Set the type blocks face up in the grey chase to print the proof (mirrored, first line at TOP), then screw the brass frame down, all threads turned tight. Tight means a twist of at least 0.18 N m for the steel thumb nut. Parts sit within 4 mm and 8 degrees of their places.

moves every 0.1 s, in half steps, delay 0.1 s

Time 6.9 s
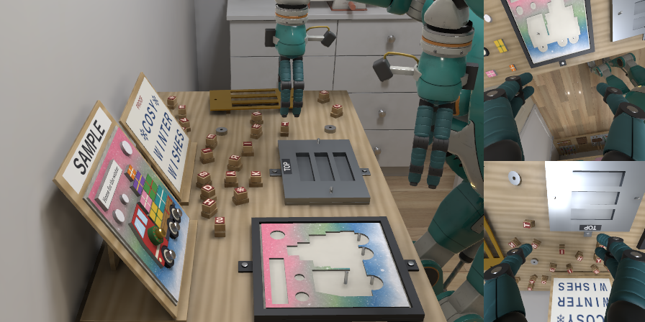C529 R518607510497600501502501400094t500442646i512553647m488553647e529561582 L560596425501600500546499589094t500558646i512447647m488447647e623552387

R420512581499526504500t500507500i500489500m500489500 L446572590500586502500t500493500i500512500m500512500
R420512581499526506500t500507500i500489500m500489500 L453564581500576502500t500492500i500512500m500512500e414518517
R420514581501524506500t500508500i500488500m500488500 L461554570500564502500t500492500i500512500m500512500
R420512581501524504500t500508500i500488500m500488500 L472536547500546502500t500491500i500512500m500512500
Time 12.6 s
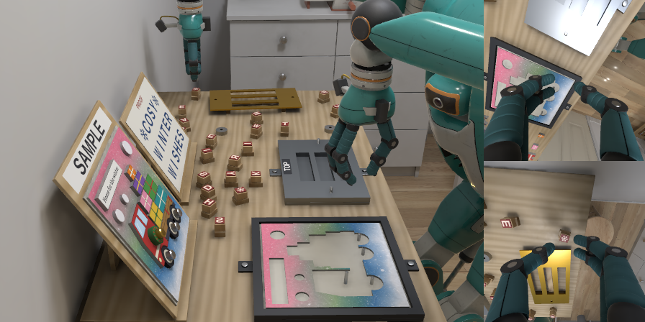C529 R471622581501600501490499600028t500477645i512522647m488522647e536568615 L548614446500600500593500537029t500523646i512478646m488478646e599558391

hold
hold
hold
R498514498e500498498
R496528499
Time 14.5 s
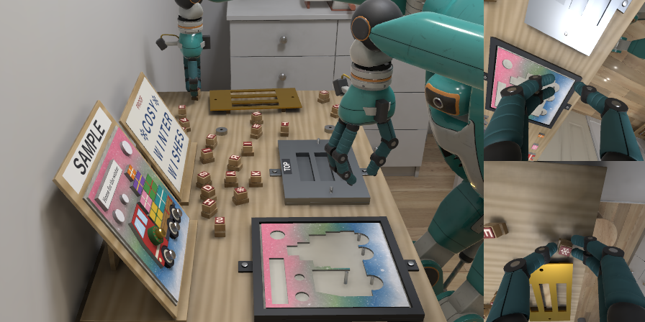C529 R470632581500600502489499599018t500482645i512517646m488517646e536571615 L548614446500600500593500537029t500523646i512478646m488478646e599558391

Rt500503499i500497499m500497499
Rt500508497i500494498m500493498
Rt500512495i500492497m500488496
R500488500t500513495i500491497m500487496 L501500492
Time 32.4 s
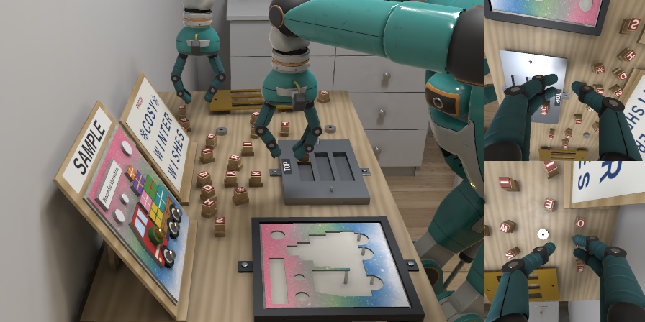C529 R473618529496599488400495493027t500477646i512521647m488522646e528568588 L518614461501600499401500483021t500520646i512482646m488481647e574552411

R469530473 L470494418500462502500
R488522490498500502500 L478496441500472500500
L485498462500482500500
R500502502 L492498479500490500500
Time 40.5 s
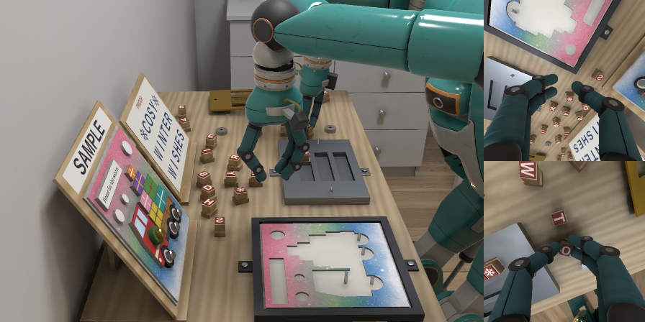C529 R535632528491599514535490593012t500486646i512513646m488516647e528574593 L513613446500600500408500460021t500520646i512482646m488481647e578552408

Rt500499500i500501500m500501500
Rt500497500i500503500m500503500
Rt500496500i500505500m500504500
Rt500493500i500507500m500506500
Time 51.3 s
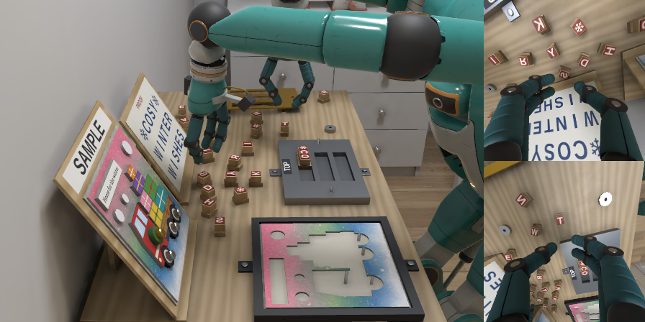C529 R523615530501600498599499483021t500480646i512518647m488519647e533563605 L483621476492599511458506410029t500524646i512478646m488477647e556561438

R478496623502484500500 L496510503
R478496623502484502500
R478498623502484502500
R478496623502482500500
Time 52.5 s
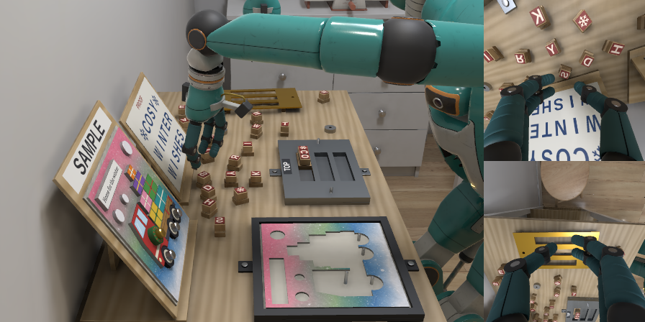C529 R512613589500600499599500510021t500480646i512518647m488519647e564559644 L483622476491599511458506410029t500524646i512478646m488477647e556561438

hold
hold
L500514500500496500500
L500530500500492500500
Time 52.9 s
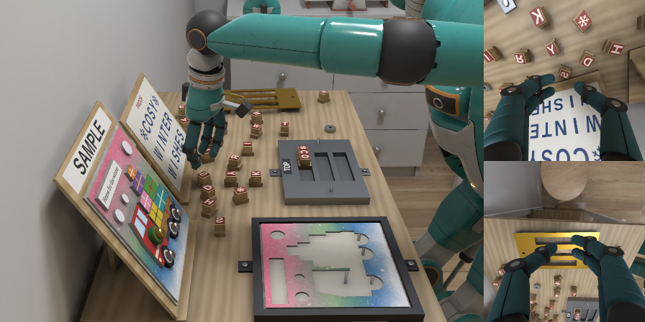C529 R512613589500600500599500510021t500480646i512518647m488519647e563559644 L483624476491599511459506409029t500524646i512478646m488477647e556562438

L498538502500492500500
L498538502
L498530502
L498522502
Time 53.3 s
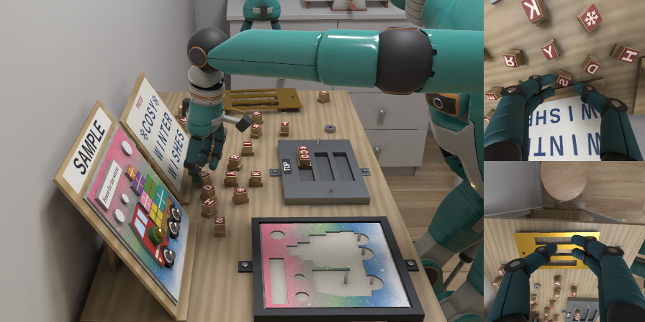C529 R512613589500600500599500510021t500480646i512518647m488519647e563559644 L483631477491599511462506408029t500524646i512478646m488477647e555566438

L498512502
hold
L500500500
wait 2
Lt500494499i500504500m500506499
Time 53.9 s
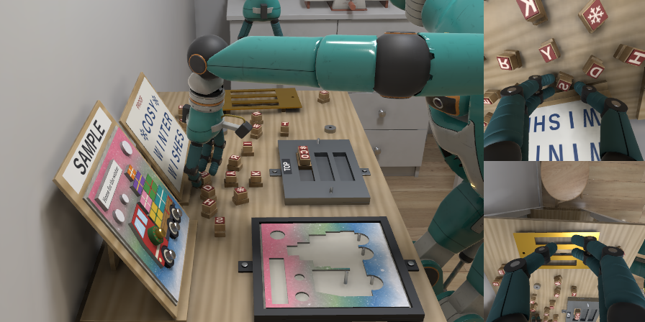C529 R512613589500600500599500510021t500480646i512518647m488519647e563559644 L482633477491599511462506408029t500524646i512478646m488477647e555566438

hold
Lt500494500i500504501m500506500
Lt500497500i500505500
Lt500494498i500505499m500504499
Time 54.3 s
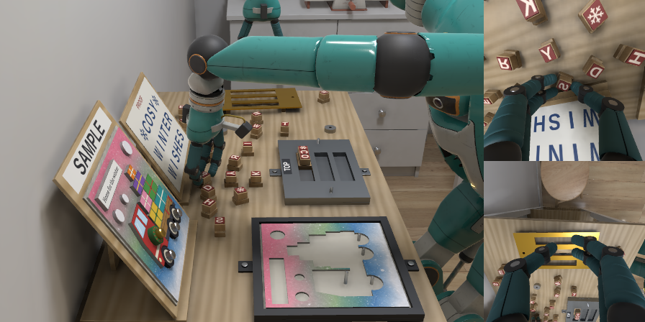C529 R512613589500600500599500510021t500480646i512518647m488519647e563559644 L482633477491599511462506408018t500517646i512482647m488483647e555566438

Lt500499500i500503500m500501500
L502488498
L504468497
L507444495500504500500
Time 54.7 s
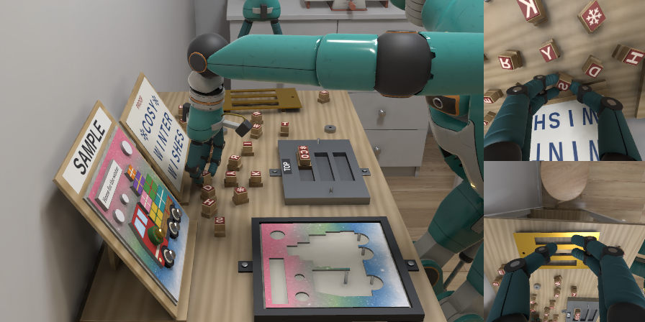C529 R512614589500600500599500510021t500480646i512518647m488519647e563559644 L483629477491599511462506408016t500517646i512483647m488484647e555565437

L513428492498512502500i500502499
L519434495495532505500
L531462501489560508500
L538486506485580509500
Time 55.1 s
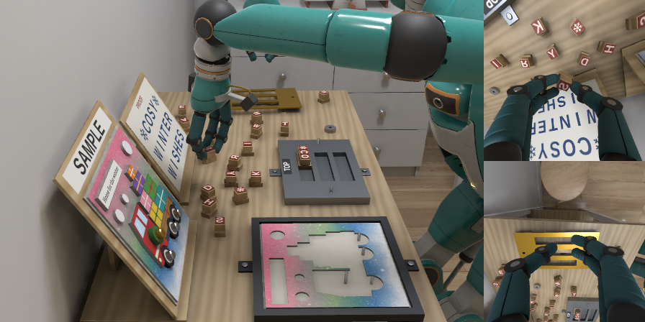C529 R512613589500600500599500510021t500480646i512518647m488519647e563559644 L488617476489599508434499425016t500517646i512484647m488484647e558558433

L539496505483588509500i500502499
L538498506483588509500
L538500506485588507500e514490477
L538502506483588507500e513486482
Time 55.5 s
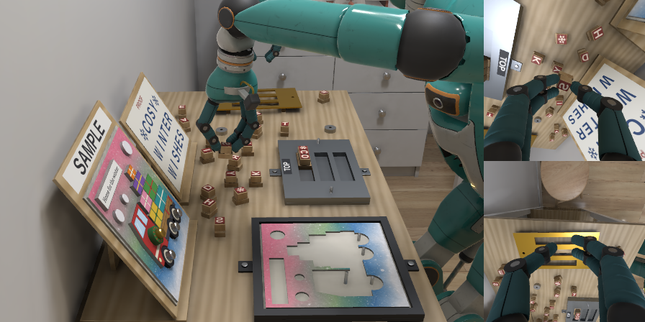C529 R512614589500600500599500510021t500480646i512518647m488519647e563559644 L495617477488599504404489475016t500517646i512484646m488484647e562556427

L538500506483588507500
L538500506483588505500t500498499
L539502505482588503500
L538500506480588501500i500502500
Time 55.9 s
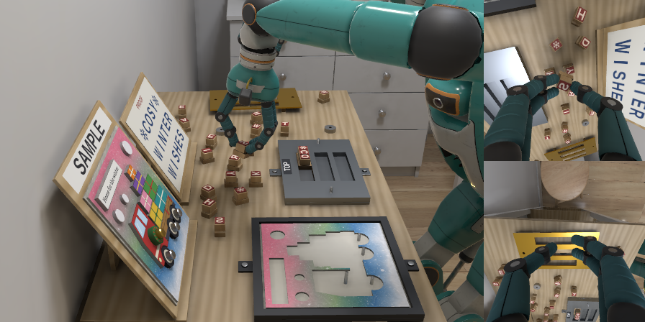C529 R512613589500600500599500510021t500480646i512518647m488519647e563559644 L504617478485599500410486541016t500517645i512484646m488484647e564554423

L538500506480588501500
L538500508480588501500
L538500506480586499500e507492491
L537500504480586499500e509490492
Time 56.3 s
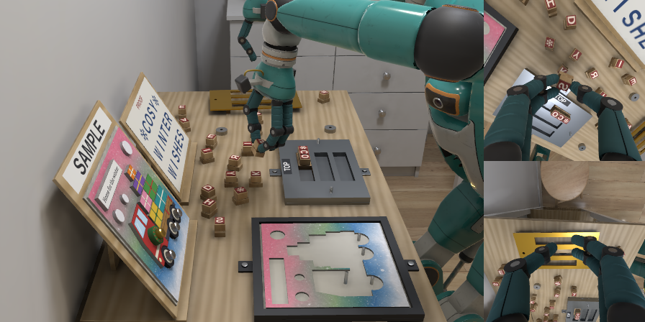C529 R512613589500600500599500510021t500480646i512518647m488519647e563558644 L513616479483598495462498593016t500517645i512484647m488484647e566553421

L538500506479588497500e507490495
L538502508479588495500e507494493
L538498506477588496500i500503499e505494495
L538498506477588496500e504492499
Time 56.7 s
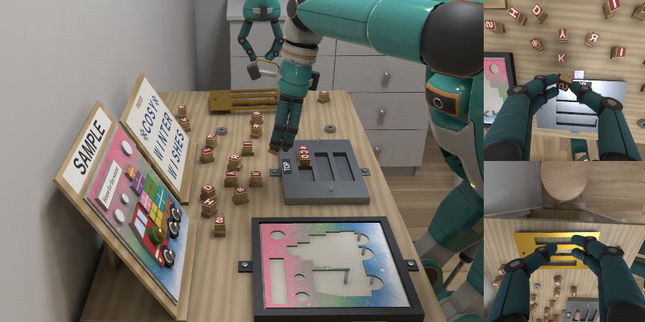C529 R512613589500600500599500510021t500480646i512518647m488519647e563559644 L521616480481598491528514595016t500517645i512484647m488484647e568551420

L538500506477586494500
L538502506476586492500
L538500506476586492500
L534514506478578492500
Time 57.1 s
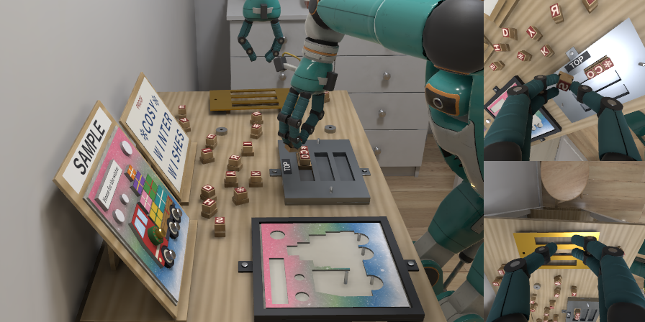C529 R512613589500600500599500510021t500480646i512518647m488519647e563559644 L528616481479597487575524561016t500517645i512484647m488484647e568550419

L527536505483562493500e494508503
L517546503489540496500t500498500
L506540501496518499500
L502528500i500503498
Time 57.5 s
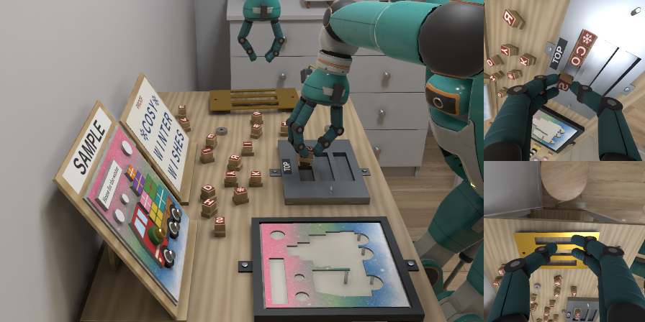C529 R512614589500600500599500510021t500480646i512518647m488519647e563559644 L532625482478596485591526532015t500517646i512484647m488484647e567553420

hold
L500502500
Li500503499
hold
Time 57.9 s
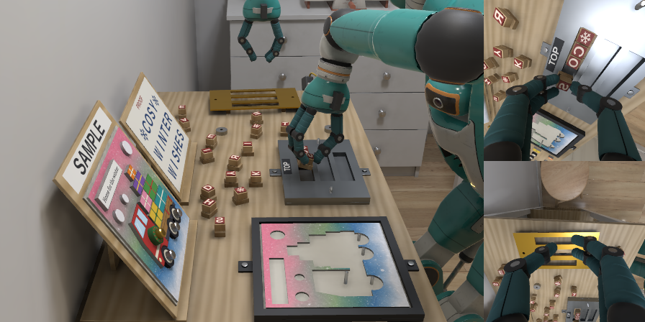C529 R512613589500600500599500510021t500480646i512518647m488519647e563559644 L532626482478596485591526532015t500517646i512484646m488484647e567554420

hold
L500506512497494492500t500498499i500503500
L500510522496490487500
L497512519496494490500
L499510506
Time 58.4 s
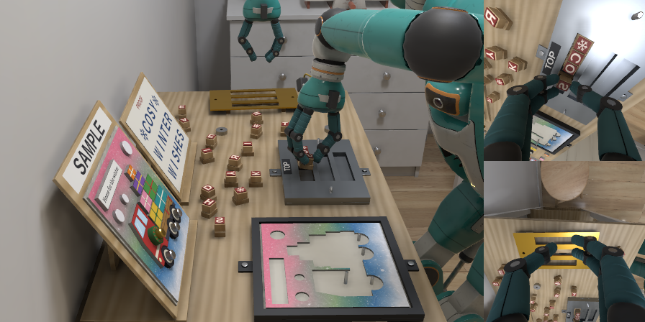C529 R512614589500600500599500510021t500480646i512518647m488519647e563559644 L532628485485597482591521536015t500517646i512484647m488484647e563555425

L504506499500500498500
L504504497501500494500
L498502500501500482500
L492502501500500474500
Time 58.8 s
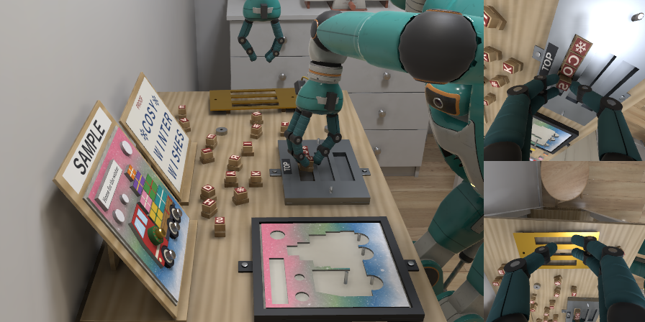C529 R512613589500600500599500510021t500480646i512518647m488519647e563559644 L533629485494598482593512536015t500517646i512484647m488484647e562556426

L492502501500500478500
L496506503500500486500
L498506502499500492500
L498508502i500504499
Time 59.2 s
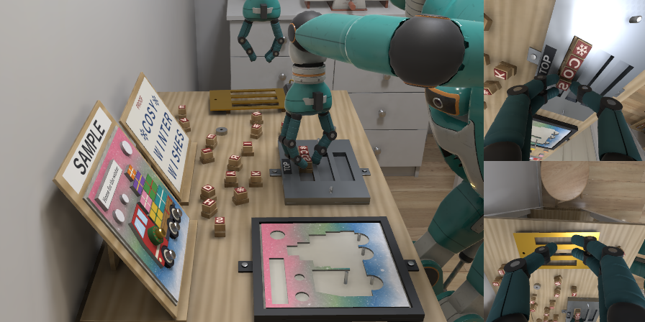C529 R512613589500600500599500510021t500480646i512518647m488519647e563559644 L532630485504598482593503536015t500517646i512484647m488484647e560559429

hold
hold
hold
Lt500502499i500501498m500497500
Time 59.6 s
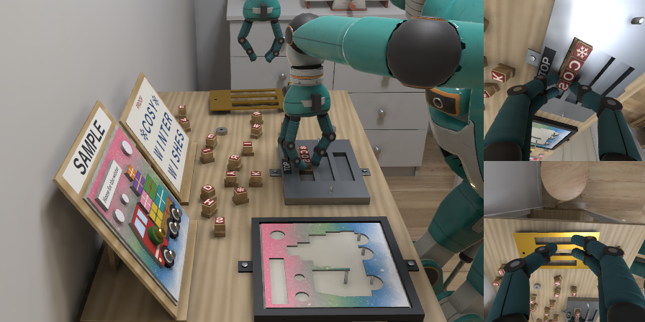C529 R512613589500600500599500510021t500480646i512518647m488519647e563559644 L532631486504598482593503536015t500516645i512484647m488484647e560559429

Li500500498
Lt500502500
Lt500502500i500499500m500499500
L500490500t500501500
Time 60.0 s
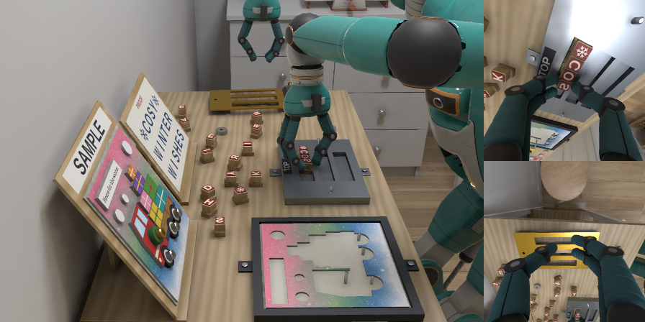C529 R512613589500600500599500510021t500480646i512518647m488519647e563559644 L532630486504598482593503536020t500519645i512484645m488482647e560559429

L500472500i500498501
L496450499502492502500
L491430497502478502500t500500501e512460498
L483438495503458504500e508464501
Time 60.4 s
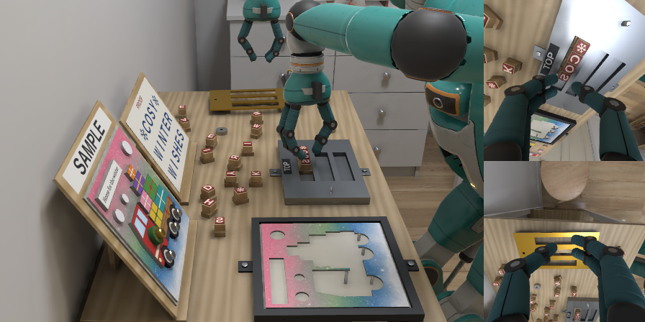C529 R512613589500600500599500510021t500480646i512518647m488519647e563558644 L531621485504598483590503543021t500520645i512482646m488482647e562554428

L472468493503436508500e504482501
R500502500 L466494490503422508500e500498500
L462500490503416508500e498500500
L464500490503418508500e498500502
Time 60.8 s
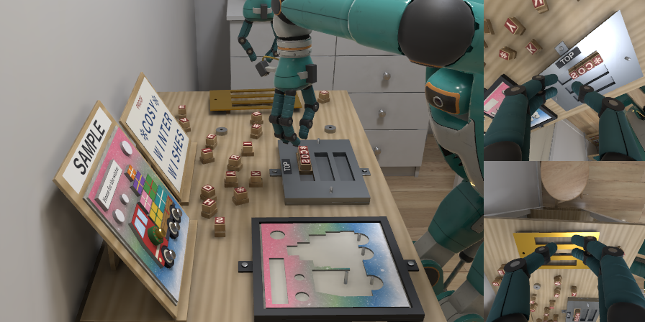C529 R512614589500600500599500510021t500480646i512518647m488519647e563558644 L523616483507599489548506588021t500520646i512482646m488482647e562552428

L464500490503418506500e498500502
L464500490503416504500e497500505
L466502492502416502500e495502505
L466500490502416502500e497500505
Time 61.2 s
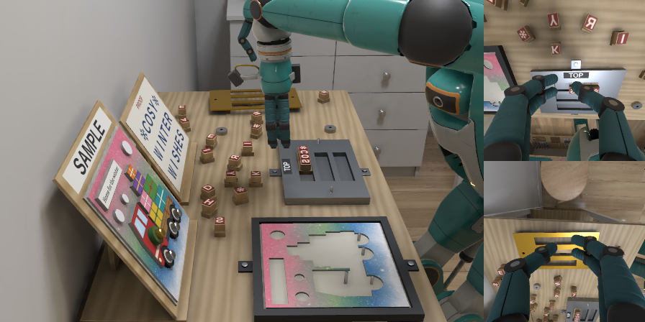C529 R512614589500600500599500510021t500480646i512518647m488519647e563558644 L516617482509599495495506600021t500520646i512482646m488482647e562552429

L464500490502416500500e495502507
L464500490500416498500e494500511
L464502492500416498500
L464498492499418496500
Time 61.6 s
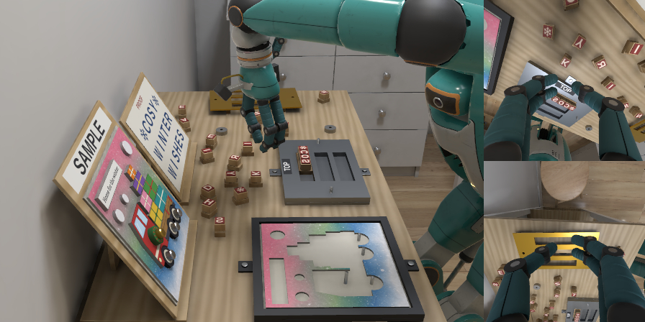C529 R512613589500600500599500510021t500480646i512518647m488519647e563558644 L507617480511599502430506571021t500520646i512482646m488482647e561552432

L464500490499418494500
L466502490499418492500
L466502490499416492500
L464502490498416490500
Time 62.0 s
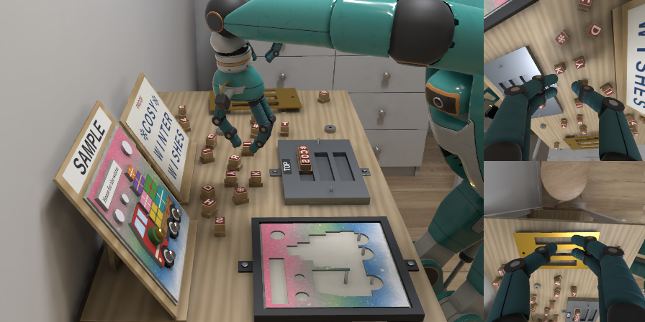C529 R512614589500600500599500510021t500480646i512518647m488519647e563558644 L501617478513599508404511524021t500520646i512482646m488482647e558554436

L464500490498418488500
L468508493498424488500
L475520496496436490500
L486528498497456492500
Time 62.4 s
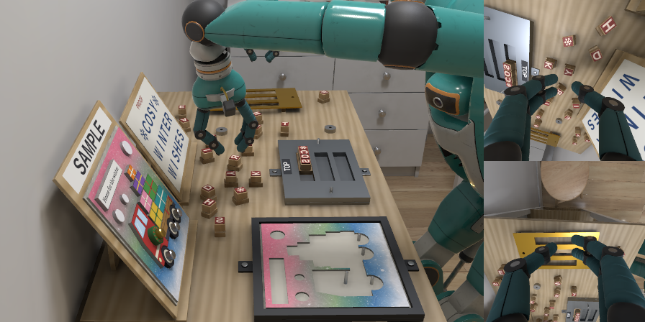C529 R512614589500600500599500510021t500480646i512518647m488519647e563558644 L494619476515598514407518470021t500520646i512482646m488482647e556558441

L494528501499478496500
L500522502500494500500
hold
hold
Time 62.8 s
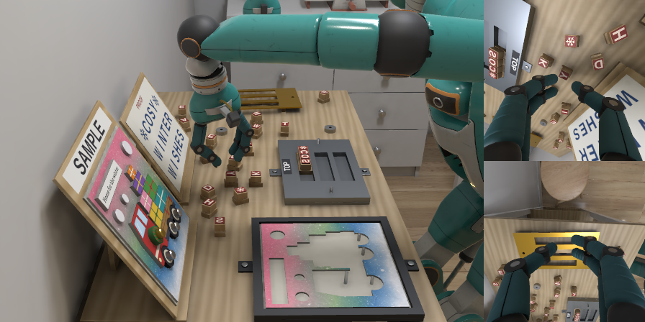C529 R512614589500600500599500510021t500480646i512518647m488519647e563558644 L494623477515598515410520460021t500520646i512482646m488482647e555560442

L500500500
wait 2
L502514502t500504500i500495501m500496500
L502528502500502500500
L503536504
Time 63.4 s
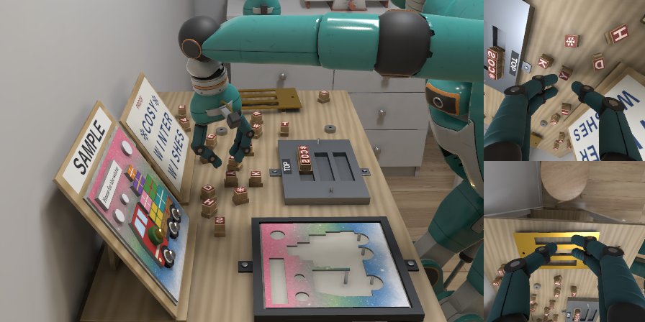C529 R512614589500600500599500510021t500480646i512518647m488519647e563558644 L494626477515598515410519461026t500522646i512479647m488479647e555561441

L505536505500502500500i500498500
L505530505
L502520502e500502500
L502510502
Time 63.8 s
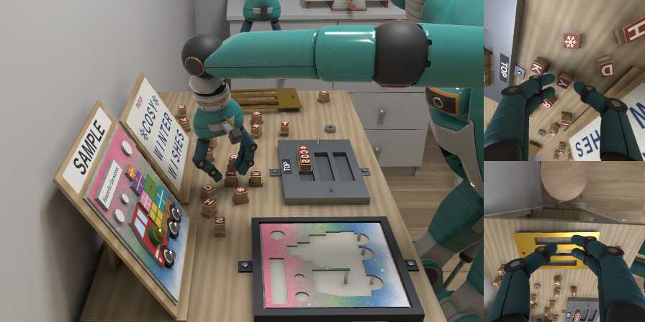C529 R512614589500600500599500510021t500480646i512518647m488519647e563559644 L495633478515598515410519462029t500523646i512477647m488478647e555564441

L500502502
hold
hold
hold
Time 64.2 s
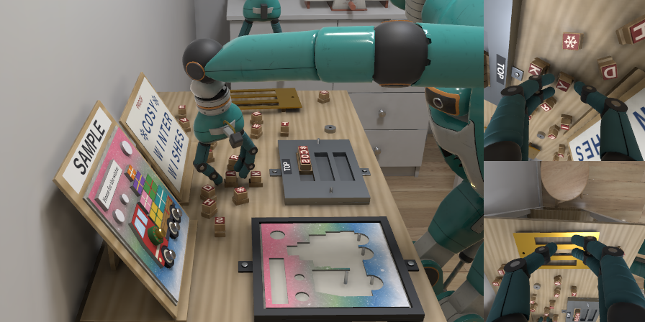C529 R512613589500600500599500510021t500480646i512518647m488519647e563559644 L495633478515598515410519462029t500523646i512477647m488478647e555564441

Lt500494500i500506500m500505500
hold
Lt500494500m500505500
Lt500496499i500503499m500503499
Lt500491497i500507498m500507498
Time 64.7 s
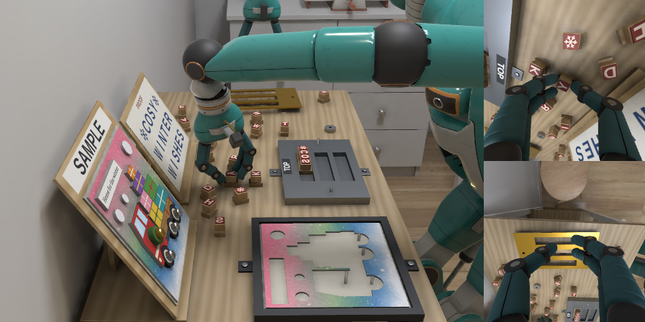C529 R512614589500600500599500510021t500480646i512518647m488519647e563559644 L495633478515598515410519462017t500517646i512483647m488483646e555564441

Lt500499500i500502500m500502500
L500490498t500501500
L495470495i500502500m500498501
L492446491500504502500
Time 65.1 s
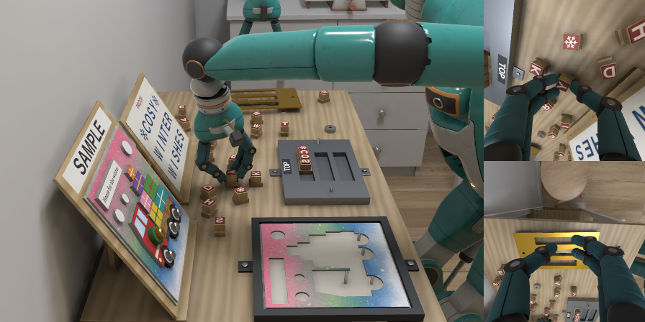C529 R512614589500600500599500510021t500480646i512518647m488519647e563559644 L494630477515598515410519462016t500517646i512483647m488485646e555562441

L494426491501510504500i500502499
L505434491501530508500i500502499
L522458496501558516500
L535484500500578522500t500499500i500502500
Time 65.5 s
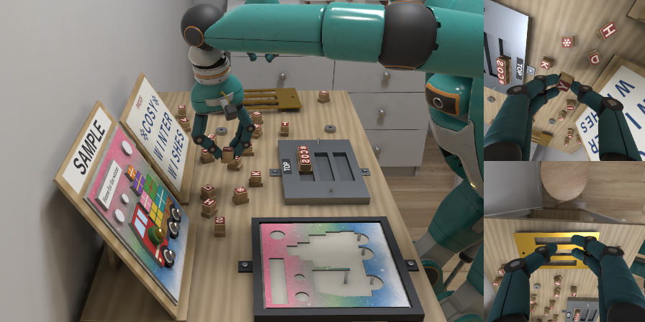C529 R512614589500600500599500510021t500480646i512518647m488519647e563559644 L496617476510599511401511492016t500518646i512484646m488485647e557555438

L539494501500584522500
L539498503497586521500t500498500
L539498503495588521500e526480461
L539500503493586519500i500502499
